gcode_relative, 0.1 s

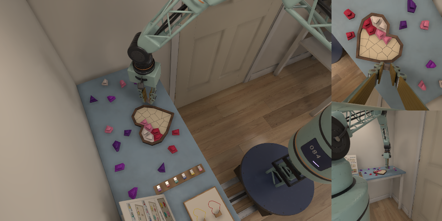R 679 -582 71, -1 0 -100, 73 -68 0, 25. Base. Camera 860 -8 986, -22 -45 -87, -90 43 1

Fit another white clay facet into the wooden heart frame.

G91 G1 X6.1 Y4.3 Z0.2 A-0.2 B0.0 C-8.6 S20.8
